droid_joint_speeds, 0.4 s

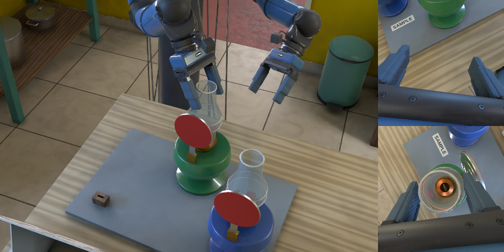R joints -1 25 104 14 -102 157, 631 -150 300, 43 25 -87, 51 -86 0, 68. L joints -2 0 107 39 -78 103, 523 64 185, 40 -63 -66, -91 -27 -30, 94. Torso joints 833. Base. Camera 1480 -463 1040, -70 22 -68, 28 96 3

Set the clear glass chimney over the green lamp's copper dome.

[0.05, 0.02, 0.24, 0.03, -0.26, 0.04, 0.28, 0.00, 0.00, 0.01, 0.00, 0.00, 0.00, 0.00, 0.000, 0.000, 0.000, 0.000]
